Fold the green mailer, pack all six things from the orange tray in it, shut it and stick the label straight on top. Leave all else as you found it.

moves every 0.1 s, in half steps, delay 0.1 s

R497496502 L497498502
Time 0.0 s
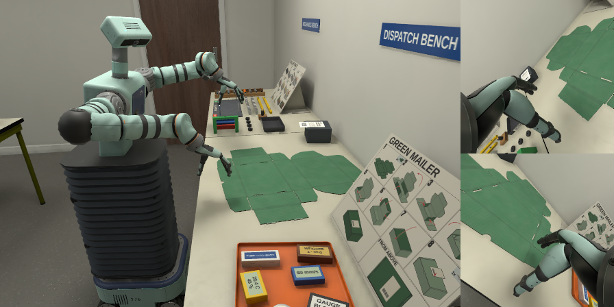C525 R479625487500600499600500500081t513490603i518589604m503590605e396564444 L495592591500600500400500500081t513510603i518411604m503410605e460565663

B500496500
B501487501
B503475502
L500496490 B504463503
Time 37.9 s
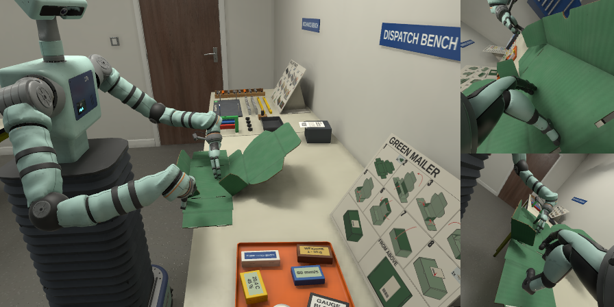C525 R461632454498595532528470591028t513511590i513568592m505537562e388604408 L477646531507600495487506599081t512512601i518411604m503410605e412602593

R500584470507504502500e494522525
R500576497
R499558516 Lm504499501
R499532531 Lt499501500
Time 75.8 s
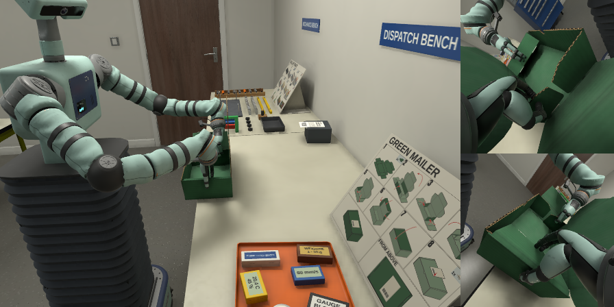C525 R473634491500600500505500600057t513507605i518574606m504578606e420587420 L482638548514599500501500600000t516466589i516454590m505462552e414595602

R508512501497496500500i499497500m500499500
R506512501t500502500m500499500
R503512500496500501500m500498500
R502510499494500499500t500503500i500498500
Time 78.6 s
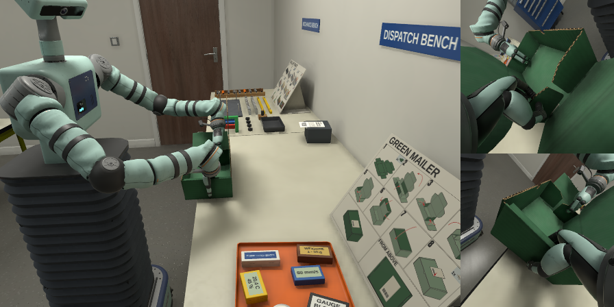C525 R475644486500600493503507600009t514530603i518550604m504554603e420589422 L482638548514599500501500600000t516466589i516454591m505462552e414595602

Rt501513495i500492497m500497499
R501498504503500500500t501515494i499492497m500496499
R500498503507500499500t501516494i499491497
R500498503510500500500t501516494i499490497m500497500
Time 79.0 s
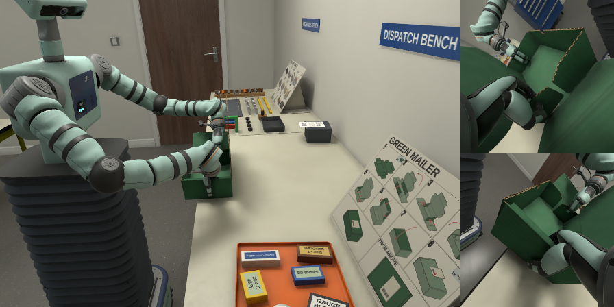C525 R475644486499600494503506600005t514531603i518548604m504550603e420589422 L482638548514599500501500600000t516466589i516454591m505462552e414595602

R501498502512500499500t502518493i499489496m500497499
R501498502510500500500t502519492i499487495m500495499
Rt502520491i499486494m500495498
Rt502521491i500485494m500494498
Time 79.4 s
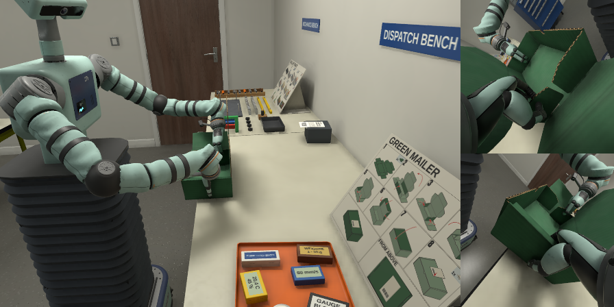C525 R475643486500600501503499600004t513532603i516548605m504550604e418590421 L482638548514599500501500600000t516466589i516454591m505462552e414595602

Rt502522490i501484493m500494497
Rt503523489m500493497
R500500503504500499500t503524489i498483492 L497518502t502483489i503517489
R497502500512500499500t502524489i493486493 L497512502t502486491i503514491
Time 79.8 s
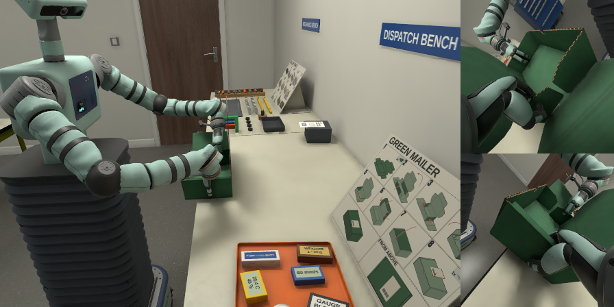C525 R475643486500600502503498600003t515532603i524546604m504549603e418591421 L482638548514599500501500600000t516466589i516454590m505462552e414595602

R496504498517500499500t500520491i493488494m500495498 L497504502t501488493i502512493
R496506498520500500500t501517493i497489495m500496498 L496498501t501489494i502511494
R499508498520500500500t502514495i500489496 L497494500t501491495i502509495
R497510500517500499500t502512496i500490496m500496498
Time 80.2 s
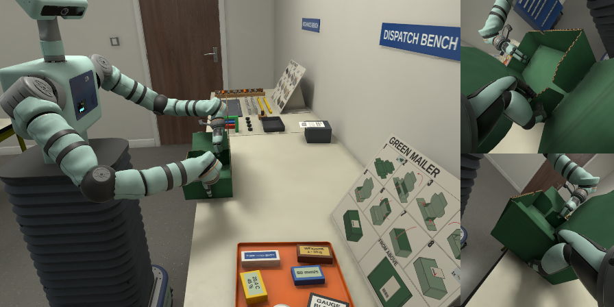C525 R475644486500599515503485599004t512533603i517548605m504550604e415593419 L482637548514599500501499600000t516466589i516454591m505462552e414595603

R496514498512500499500t502511496 Lt500493496i501507496
R497518500t502510497i500490496 Lt500497498i501503498
R496520501 Lt500497499
R496524501t502511496i500491496m500497499 L500498500
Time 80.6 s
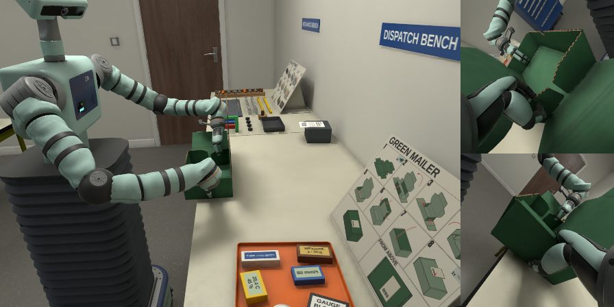C525 R475644486501598522503478598004t512532603i518548605m503550604e413596420 L481637548514599500501500600000t515466590i516454591m505462553e414595603

R497526500i499492497 L500498500i500502499m500500501
R497526500t502511496
R497530500
hold
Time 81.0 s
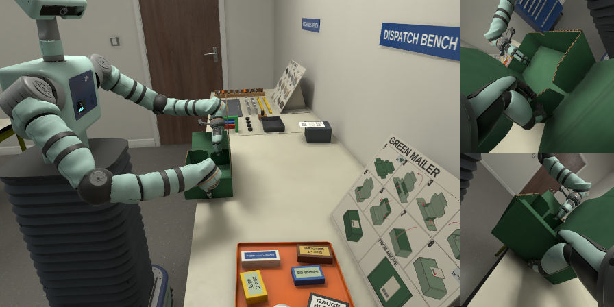C525 R475645486501598522503478598005t512532603i517548604m503550604e413596420 L481637548514599500501500600000t515466590i516454591m505462553e414595603

R497532500 Li500503498
hold
Li500503499
Li501504499
Li500503499
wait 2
R497524500t503514495i500489496m500496499
R497514500t504525488i499482492m501492497
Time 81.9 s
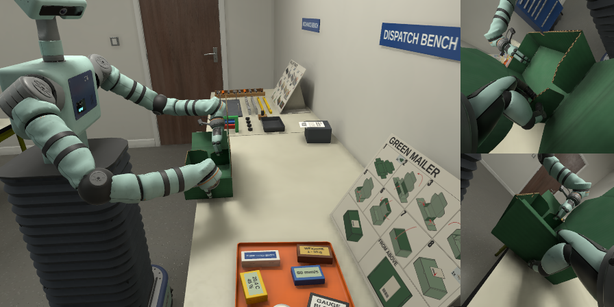C525 R474645486501598522503478598005t512532603i517548605m503550604e413596420 L481637548514599500501500600000t515466590i516454591m505462553e414595603

R497508500t506531481i499477488m501490495
R497500500t506532481
R496496501m500490495
R496492501
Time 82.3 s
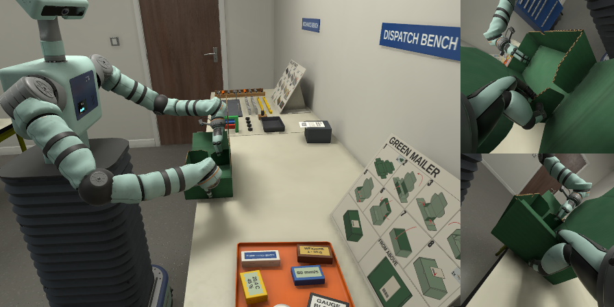C525 R475644486501598521503479598003t512533603i518548605m504550604e413596419 L482637548514599500501500600000t515466590i516454591m505462553e414595603

hold
hold
R497494500
hold
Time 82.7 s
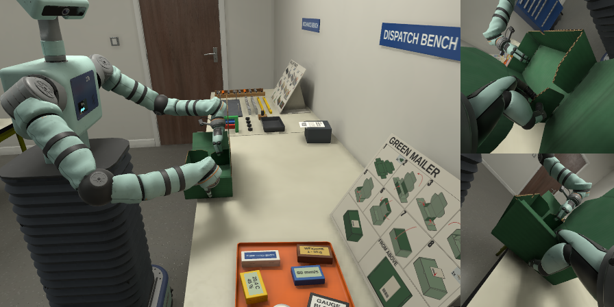C525 R474644486501598521503479598003t512533603i518548605m504550604e413595419 L482637548514599500501500600000t515466590i516454591m505462553e414595603

R498496501
hold
hold
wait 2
R496496501
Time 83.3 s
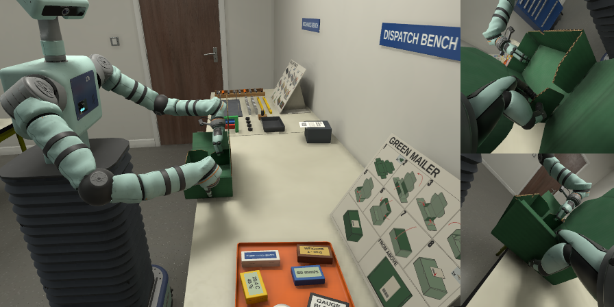C525 R474644486501598521503479598003t512533603i518548605m504550604e413595419 L482637548514599500501500600000t515466590i516454591m505462553e414595603

R493494501
hold
R497496500503500500500
hold
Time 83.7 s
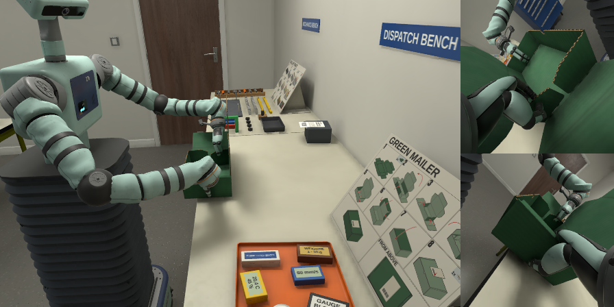C525 R474643486501598520503480598003t512533603i518548605m504550604e412595418 L482637548514599500501500600000t515466590i516454591m505462553e414595603

R498496501
R497496502t504527486i498481491m500492497
R494498505t503522489i499485493m500494497 L497496500
R494502505502502499500t502519491i499487494m500495498 L497494500
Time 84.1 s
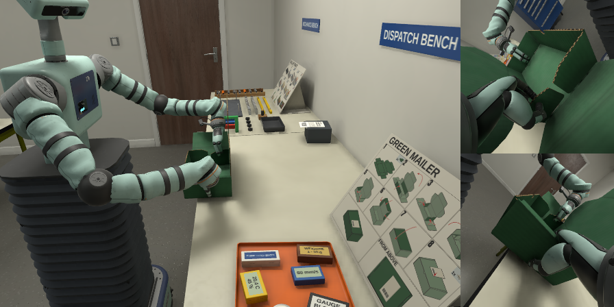C525 R474643486500598521504479598003t512533603i519548605m503550604e413595419 L482637548514599500501500600000t515466590i516454591m505462553e414595603

R494506502t501517493i497489495m500496498 L498494501
R496510501t501515494i497490496 L498494501
R497512500t501514495i498490496m500496498
R497516500t501513495
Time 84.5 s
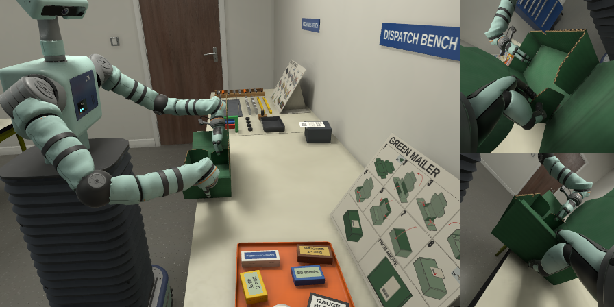C525 R473645487501598521505479598004t512532603i518548605m503550604e412596419 L482636548514599500501500600000t515466590i516454591m505462553e414594603

R497518500t501512496i499491497m501497499
R499522498t503512496
R499524498
R497526500
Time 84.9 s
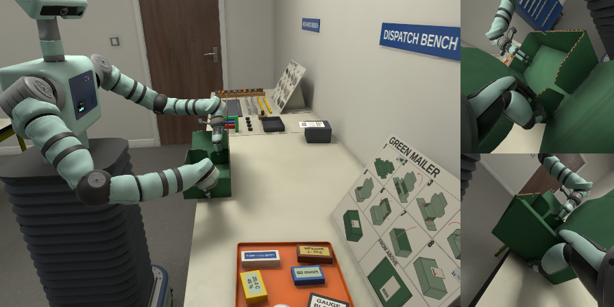C525 R473645487501598522504478598004t512532603i518548605m504550604e412596419 L481636548514599500501500600000t515466590i516454591m505462553e414594603

R497528500t502511496
hold
hold
hold
L502498499
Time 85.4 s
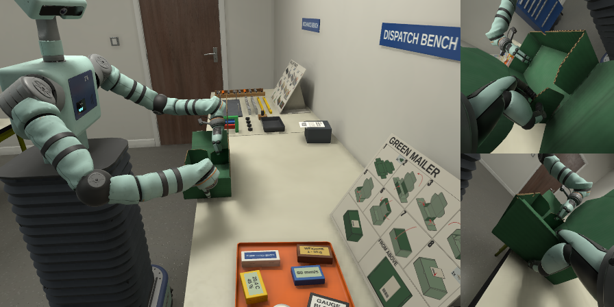C525 R473645487502598522504478598004t512532603i518548605m504550604e412597420 L481636548514599500501500600000t515466590i516454591m505462553e414594603

hold
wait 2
R497522500 Lt500497498i500502499
R497516500t502513496i499490496 Lt500499499i500501499
R497514500t503513495 L502496499t500501500i500499500
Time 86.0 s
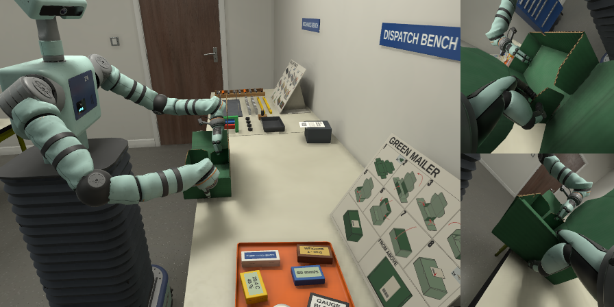C525 R473645487501598522504478598005t512532603i518548605m504550604e412597420 L481636548514599500501500600000t515466590i516454591m505462553e414594603

L500490500i500499500
L497468500t500502500i500498500
L493444501t500503500i500497500
L490426503t500506500i499495500m500500501
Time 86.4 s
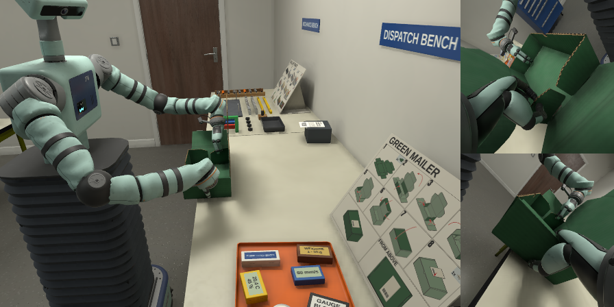C525 R473645487501598522504478598004t512532603i517548605m504550604e412597419 L481633548514599500501500600000t515468590i515452592m505462553e414593604

L487420510497498502500t499508500i499493500m500501504
L483434536488496504500m500500505
L478452563478494507500m500500505e465496550
L474472581473494508500m500500505e452506552
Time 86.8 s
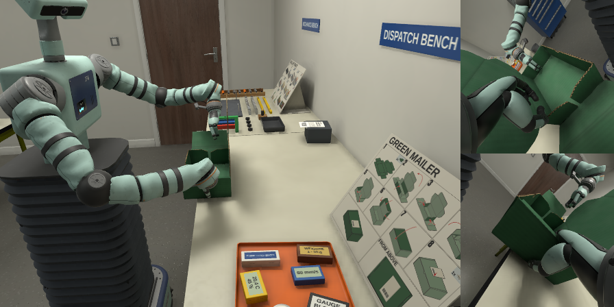C525 R473645487501598522504478598004t512532603i517548605m504550604e412597419 L478618551513599497499503600007t515475590i515446592m505463557e414588612

L474486588472494509500e447508549
L474490591470492510500
L474492588470492510500m500500501
L477494576475492510500m500500501
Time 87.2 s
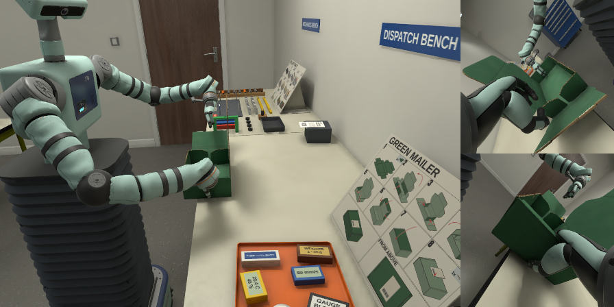C525 R473645487501598521504479598004t512532603i517548605m504550604e412597419 L472613569508597477493524597010t514476590i515445592m505463561e402589623

L484494558481494507500
L492498532490498503500
L497500510
hold
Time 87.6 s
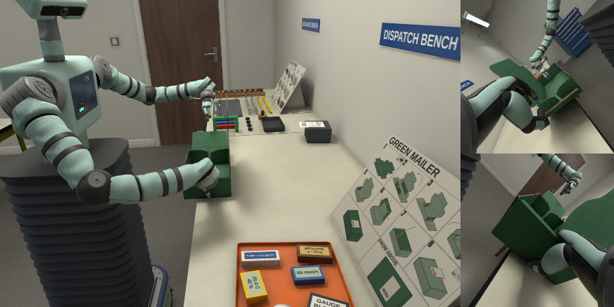C525 R473645487501598521505479598005t512532603i517548605m504550604e412597419 L468612581505593463488538592010t514476590i515445592m505463562e395589628

hold
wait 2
L500498497
hold
hold
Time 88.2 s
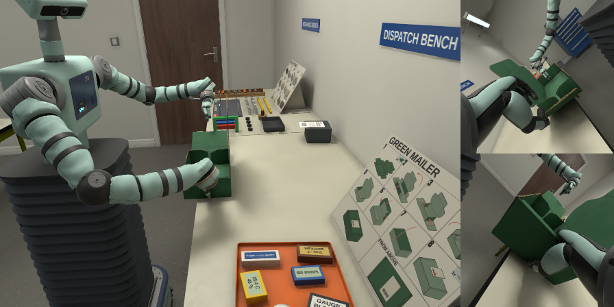C525 R473645487501598521504479598004t512532603i517548605m504550604e412597419 L468612581505593463488537592010t514476590i515445592m505463562e395589628

L499498498
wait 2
Lt500505504i499493503m500499504
Lt500520512i499475507m499490521
Lt500539509i501458503m498461534
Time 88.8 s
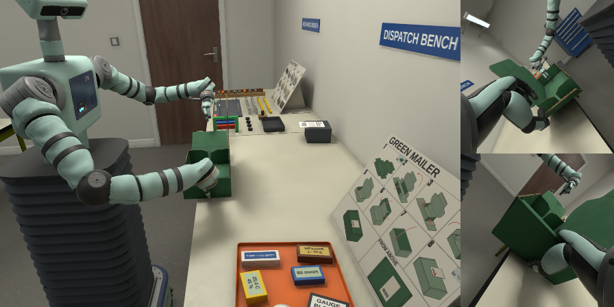C525 R473645487501598521504479598004t512532603i517548605m504550604e412597419 L468612581505593463488537592014t514478592i514441593m505463564e395589628

Lt499547498i503458497m498434526
Lt498537489i504468491m499435508
Lt498521488
Lt499508492
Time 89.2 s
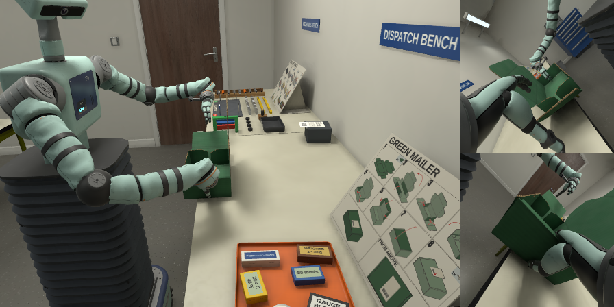C525 R473645487501598521504479598004t512532603i517548605m504550604e412597419 L468612581505593463488537592081t513526595i516394592m503399595e395589628

Lt500503496
L500498500t500498502i501502502m500502503
L500500510498500501500t500491507i501508506m500508507
L499504521497500500500t500488509i500511509m500511509
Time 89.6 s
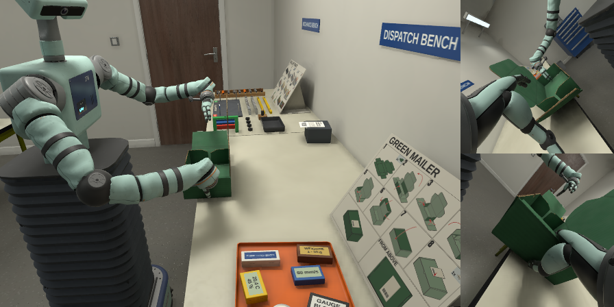C525 R473645487501598521504479598004t512532603i517548605m504550604e412597419 L468612582505593463488538592081t513530590i518392591m503391592e395589628

L500504526497500500500t500490507i500511508m500512508
L500504526497500500500i500511507m500512507
L501508527497500500500t500497502i500512507m500512506
L499508528496500501500t500497502i500511506m500511504
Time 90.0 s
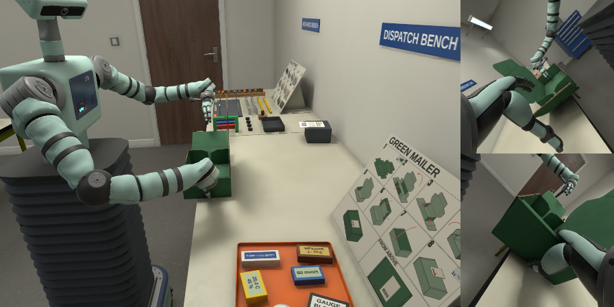C525 R473645487501598521504479598004t512532603i517548605m504550604e412597419 L468613587505592460488540591081t513519599i518405601m503405602e394589628

L498510530497500500500t500495503i500512504m500511502
L498512527497500500500t500493504i500512502m500510501
L499518518497500500500t500493503m500506500
L500524510t500489503m500505500
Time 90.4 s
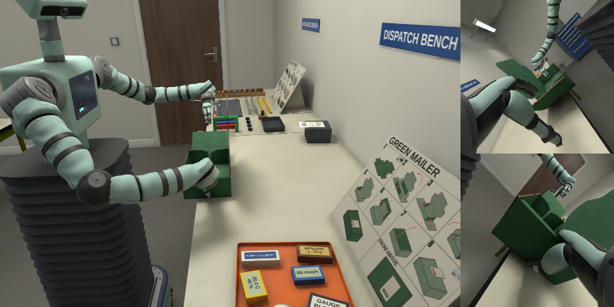C525 R473645487501598521504479598004t512532603i517548605m504550604e412597419 L468616593505590457488543590081t512513602i518420606m503418605e394589629

L501528507500500500500t500487502i500503500m500504500
L499530506t500493502i500499500m500501500
L500530500500500500500t500494501i500504500m500503500
L501530494t500501499i500501500m500502500
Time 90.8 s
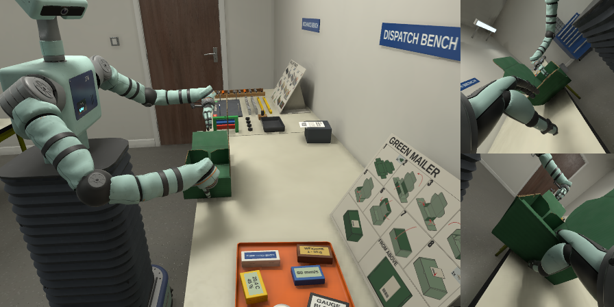C525 R473645487501598521504479598004t512532603i517548605m504550604e412597419 L467623595505590457488544589067t512501605i518422606m503422605e394591627

L500528490t500499499
L500526490
L499520486t500498500
L500512480i500501500m500501500
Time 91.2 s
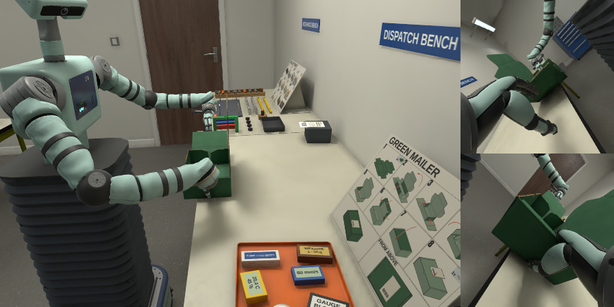C525 R473645487501598521504479598004t512532603i517548605m504550604e412597419 L467630593505590456488544589064t513500605i518424606m503424605e395593624

L500508477t500491501i500506500m500503500
L502504476t500499500i500499500m500499500
L501486469t500495500i500502500m500502500
L501466462503500500500t500502499i500497500m500498500
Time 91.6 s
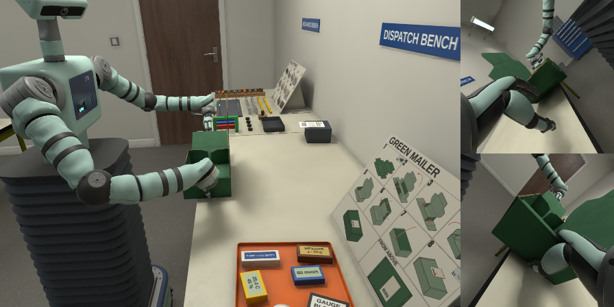C525 R473645487501598521504479598004t512532603i517548605m504550604e412597419 L468631588505590457488544589058t513496605i518426606m503425605e394595623

L502458453506500501500
L501458446507500499500
L501462439508500501500
L501466436507500502500
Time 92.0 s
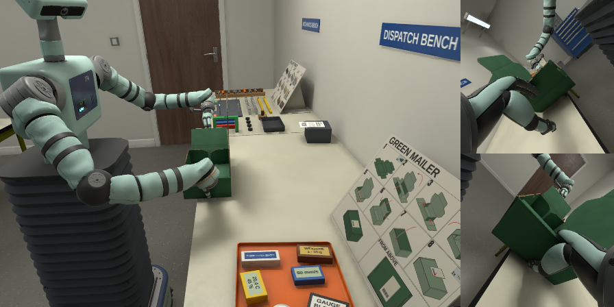C525 R473645487501598521504479598004t512532603i517548605m504550604e412597419 L468623578505592461488539591061t513497604i518424606m503424605e394595623

L500474434507500502500
L500480434508500501500
L502486438507500499500
L503492445506500501500
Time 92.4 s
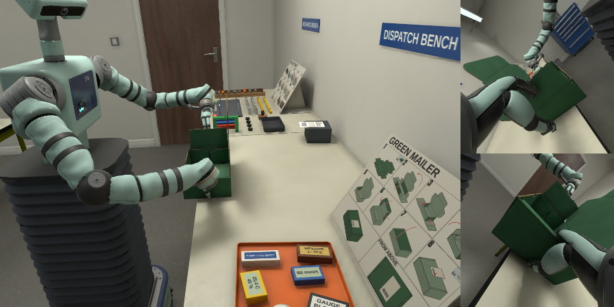C525 R473645487501598521504479598004t512532603i517548605m504550604e412597419 L468618564504595468488533594061t513497604i518424606m503424605e398594622

L500504454
L497516464503498500500
L498520468
L499522466502498499500
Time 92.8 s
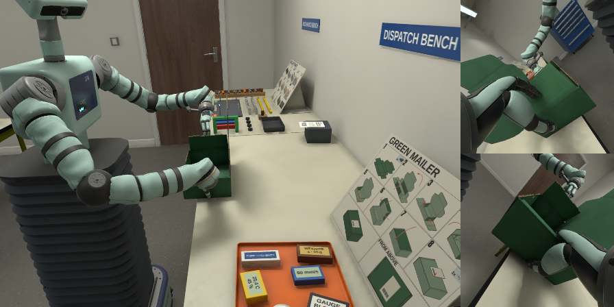C525 R473645487501598521504479598005t512532603i517548605m504550604e412597419 L468620555504595470487530594060t513497604i517425606m503424605e400596618

L499524463503498500500i501498499
L500526464504498502500i501497499
L503530468508502501500
L505530474514506502500i501496499
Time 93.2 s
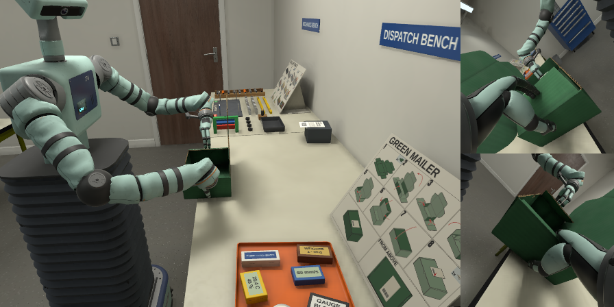C525 R473645487501598521505479598005t512532603i517548605m504550604e412596419 L468625548503596472485528595060t513497604i518425605m503424605e401599614

L507530479521506501500i500499500
L506528485530504502500i500501500
L505524491532502503500
L506518495528500504500
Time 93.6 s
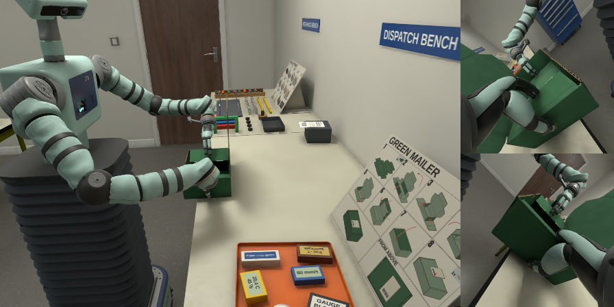C525 R473645487501598521505479598004t512532603i517548605m504550604e412596419 L469632544501599489489511599061t513497604i518423605m503424605e407597609

L503508498517500502500
hold
hold
L506506501500502500500t500497500i500505500m500503500
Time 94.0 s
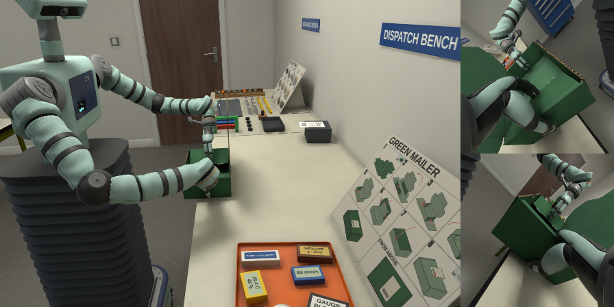C525 R473645487501598521504479598004t512532603i517548605m504550604e412596419 L470634544500600500489500599061t513497604i518424605m503423605e410595608

L510512500500504500500t500494500i500507500m500505500
L507512499503502500500
L503510500506500501500t500495500i499501500m500499500
L501510502506500501500t500495500
